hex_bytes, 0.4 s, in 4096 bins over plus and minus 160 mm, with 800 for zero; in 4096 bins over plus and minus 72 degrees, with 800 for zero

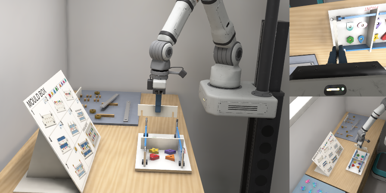R 66 412 1329, 0 100 1, -3 1 -100, 5. Base. Camera 537, 1 27 96, 100 -4 0

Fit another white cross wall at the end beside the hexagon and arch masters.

8A98DB9508057FD7F0FF4800800800
